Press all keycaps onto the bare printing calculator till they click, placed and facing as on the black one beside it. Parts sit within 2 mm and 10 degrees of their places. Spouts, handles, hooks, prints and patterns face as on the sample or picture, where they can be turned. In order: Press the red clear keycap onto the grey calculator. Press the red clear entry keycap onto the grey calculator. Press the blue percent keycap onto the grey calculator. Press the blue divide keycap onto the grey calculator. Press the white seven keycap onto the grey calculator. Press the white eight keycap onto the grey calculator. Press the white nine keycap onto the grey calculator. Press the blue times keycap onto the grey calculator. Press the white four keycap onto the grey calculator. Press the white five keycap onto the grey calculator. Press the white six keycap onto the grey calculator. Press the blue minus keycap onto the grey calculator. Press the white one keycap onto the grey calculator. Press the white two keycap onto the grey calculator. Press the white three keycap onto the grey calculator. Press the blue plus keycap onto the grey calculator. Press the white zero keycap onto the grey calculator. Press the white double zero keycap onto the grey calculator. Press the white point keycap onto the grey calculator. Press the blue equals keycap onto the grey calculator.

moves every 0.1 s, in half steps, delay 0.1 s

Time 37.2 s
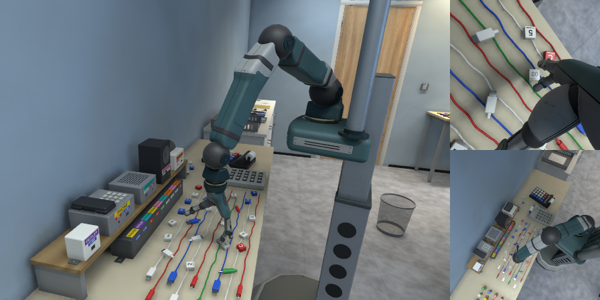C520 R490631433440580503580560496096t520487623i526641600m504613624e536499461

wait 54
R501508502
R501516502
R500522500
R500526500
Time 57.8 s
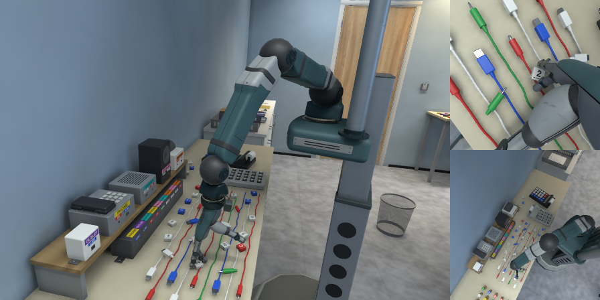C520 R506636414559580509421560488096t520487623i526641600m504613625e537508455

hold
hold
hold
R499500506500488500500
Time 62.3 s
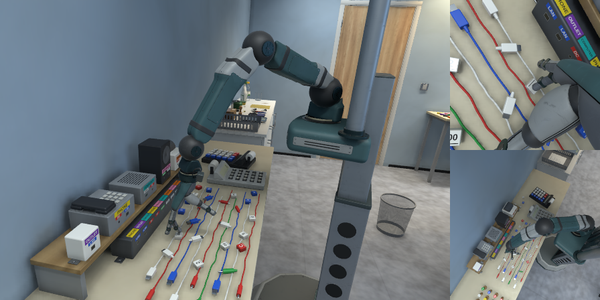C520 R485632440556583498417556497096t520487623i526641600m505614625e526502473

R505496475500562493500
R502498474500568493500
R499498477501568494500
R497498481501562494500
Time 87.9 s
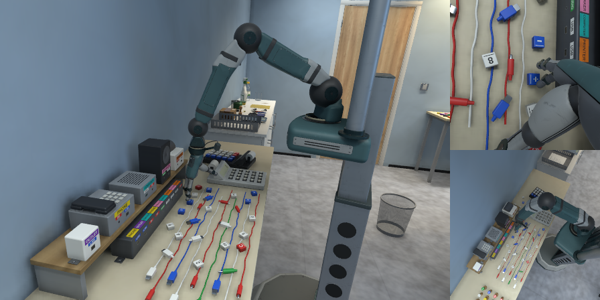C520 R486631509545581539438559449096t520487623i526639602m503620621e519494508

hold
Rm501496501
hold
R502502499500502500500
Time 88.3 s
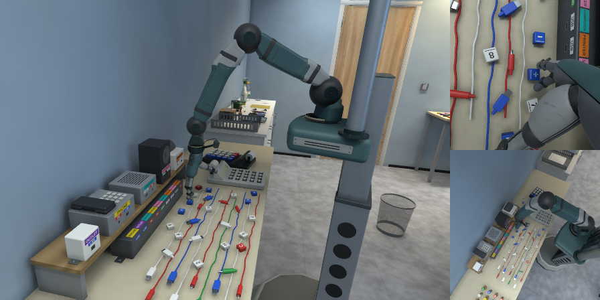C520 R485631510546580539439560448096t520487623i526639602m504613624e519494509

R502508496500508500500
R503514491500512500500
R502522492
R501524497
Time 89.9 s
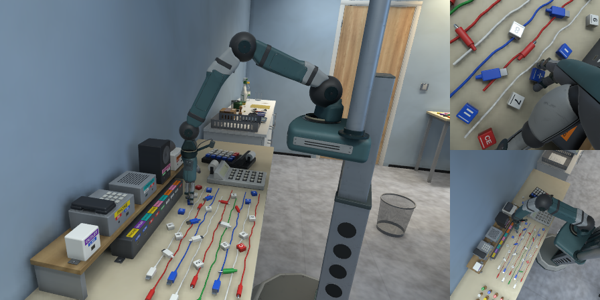C520 R475636515510580559487560421096t520487623i526639602m504613625e516501509

R494500502500488500500
R489500502500480500500m501501499
R496498501500494500500
R506492498500514500500m501500500
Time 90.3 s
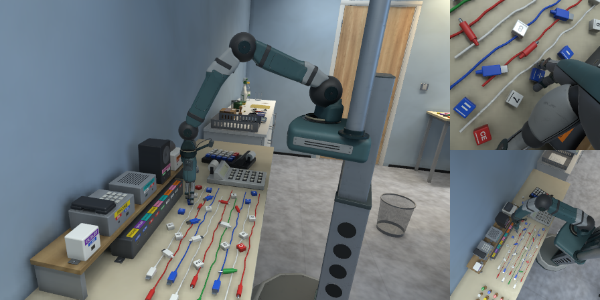C520 R474636515505580560493560420096t520487623i526639602m504613624e516501509

R510468493500522500500m500500501
R509448484500526500500
R510460465500538500500
R511484445500554500500
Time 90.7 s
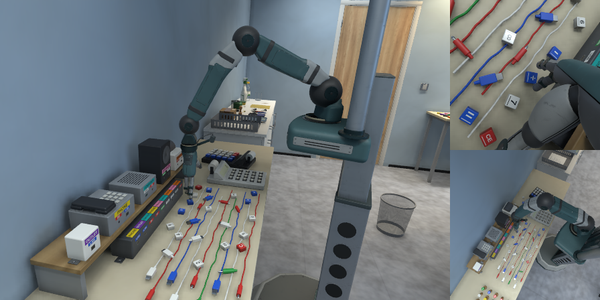C520 R476628511518580557476560424096t520487623i526639602m505614625e519495507

R510498431500562500500
R509500427500564500500
R507500435500556500500
R503502447500544500500
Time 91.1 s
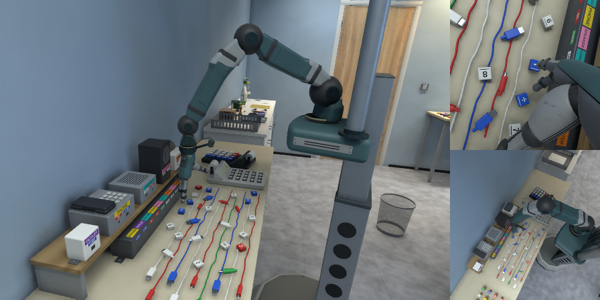C520 R479628496541580544446560441096t520487623i526639602m505614625e520495500

R501512468500526500500
R501520487500510500500
R501516497
hold
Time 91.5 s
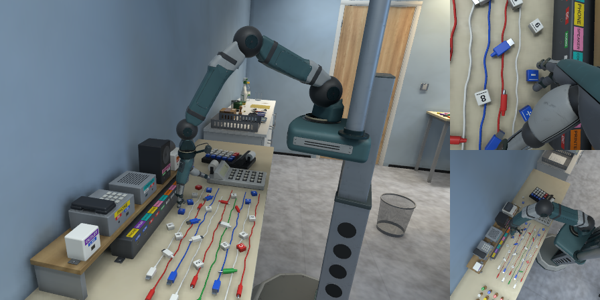C520 R479631491546580539439560448096t520487623i526639602m505614625e519498498

R500500500
hold
hold
R501506502500502500500
R503514501
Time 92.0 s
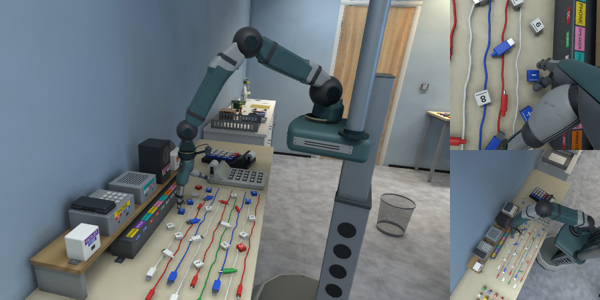C520 R479631491546580539439560448096t520487623i526639602m505614625e518498498

R502522499500502500500
R502524499
R502518499500504500500
R502508496500510500500
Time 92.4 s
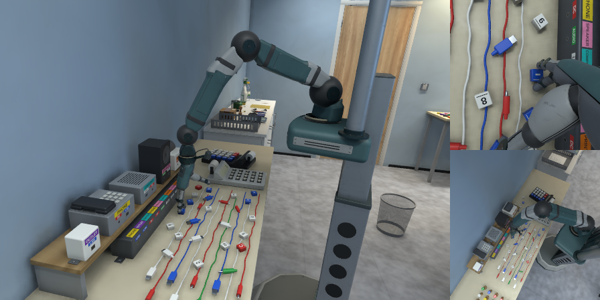C520 R480636491547580538438560450096t520487623i526639602m505614625e517502497

R508502487500530500500
R514500478500550500500
R514500471500566500500
R513500465500574500500
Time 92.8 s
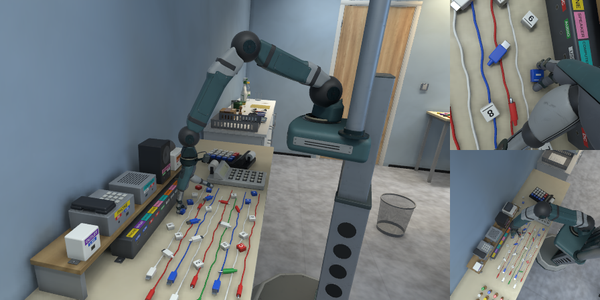C520 R482636486557580521425560473096t520487623i526639602m505613625e518501496

R509498463500578500500
R503498462500578500500m500500499
R497500463500572500500
R493500468500564500500
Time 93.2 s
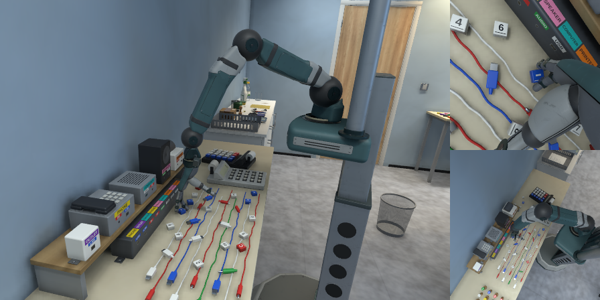C520 R483636477559580488422560517096t520487623i526639602m504613624e519500493

R494500477500546500500
R497500488500526500500
hold
hold
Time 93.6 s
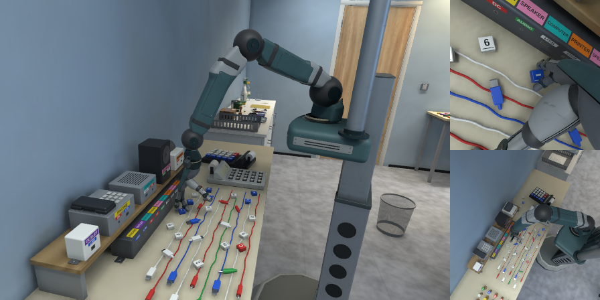C520 R482636473555580475428560534096t520487623i526639602m504613624e519500492

R500500500
Rm499500501
hold
R502496506500490500500
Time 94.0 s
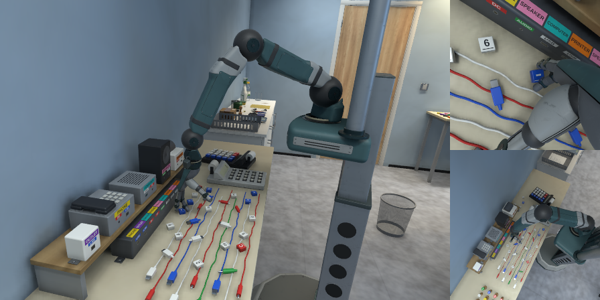C520 R482636473555580475428560534096t520487623i526639602m504613625e519500491

R505490511498480501500
R513468513499476503500
R527452516499474503500m501500499
R550464524499462503500
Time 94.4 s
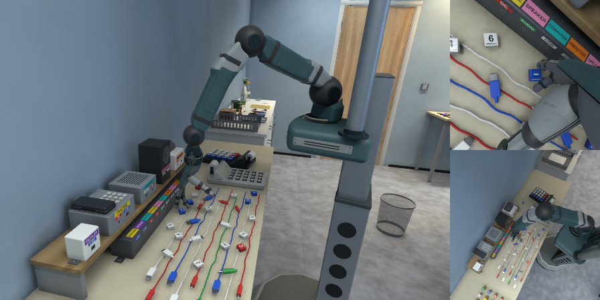C520 R485630476557581484422559521096t520487623i526639602m504613625e522494493

R574490535501448504500
R580502541500440507500
R573504538500442507500
R551502526501460504500
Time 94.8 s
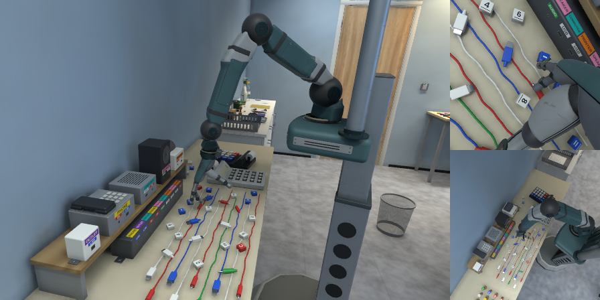C520 R501629484555584507417555488096t520487623i526639602m504613624e526487495

R529502514501478502500
hold
hold
R500500500500500500500
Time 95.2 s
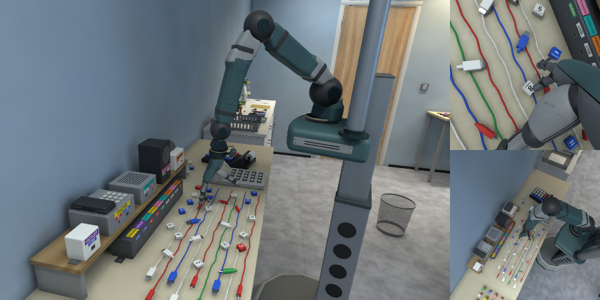C520 R505629487553584513418554480096t520487623i526639602m504613624e527486496

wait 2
R500504500
R501510502
R501518502
R500526500
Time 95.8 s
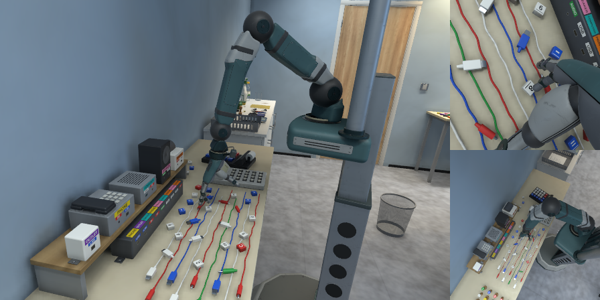C520 R505631487553584513418554480096t520487623i526639602m504613624e525487496

R500524500
R501516502
R506506501
R512502499500498500500m499501501
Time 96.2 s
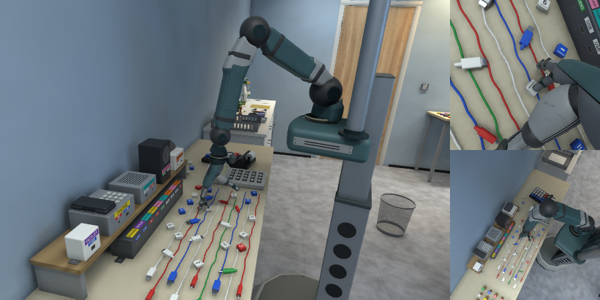C520 R505635487552584513418554480096t520487623i526639602m505613624e524490495

R518502498
R518502498m499502501
R512504499501498497500m499503500
Rm500504500
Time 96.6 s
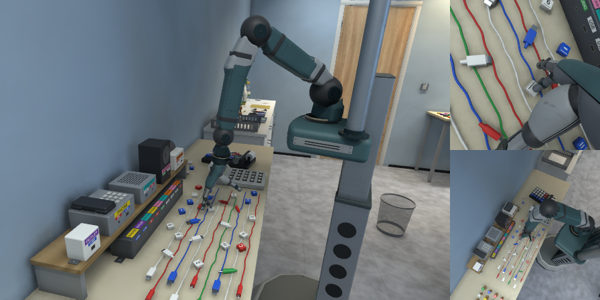C520 R507635486552585513418553479096t520487623i526639602m504612625e524490494

R504504499501500497500m500505499
Rm501507498
R503502501m502508496
R501492502501496497500
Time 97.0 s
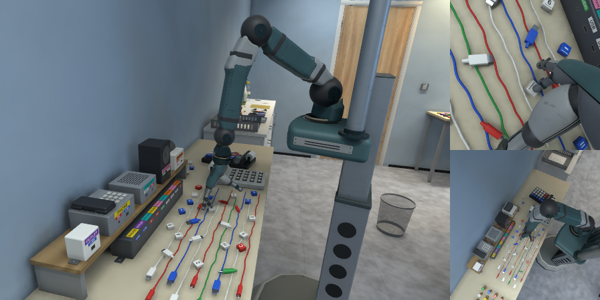C520 R508635486552585513418553479096t520487623i526639602m503613625e524489495

R499482503502490496500m502507496
R499482513502474496500m500499500
R498490526504458495500m499495502
R493496533504444495500m499494503
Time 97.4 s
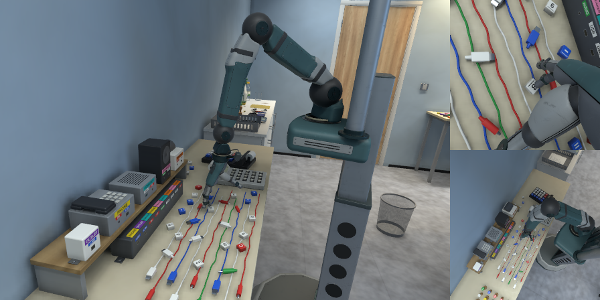C520 R508632489551583522423555469096t520487623i526639602m505619622e525487496

R489498538504438495500
R487498538504438495500
R488498532503442493500
R491498523501460494500
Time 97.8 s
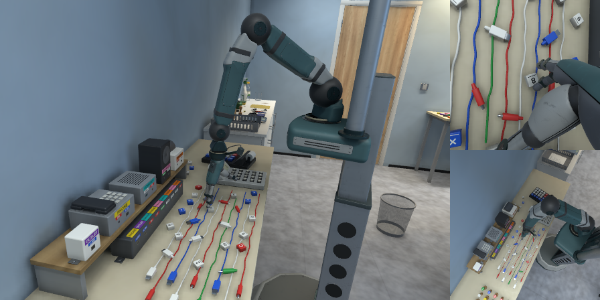C520 R505631497539581544445559441096t520487623i526639602m505614624e524488499

R493500512501478497500
R498500504500490500500
hold
hold
